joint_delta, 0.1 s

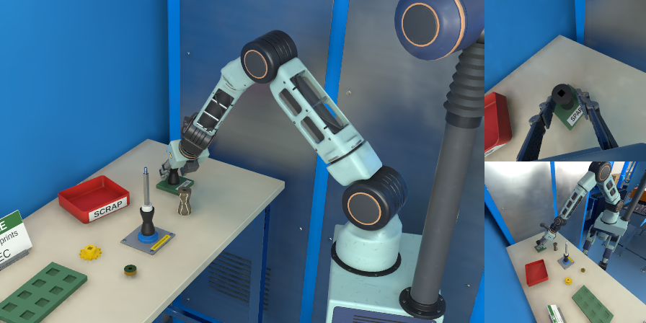R joints 24 44 -10 102 -111 10 -47, 562 -411 899, 39 -53 -76, -81 -59 0, 50. Torso joints 370. Base. Camera 133 1187 1865, 13 -86 -49, -99 -17 4

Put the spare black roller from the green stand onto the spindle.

R505503505496494502504500 B500500500
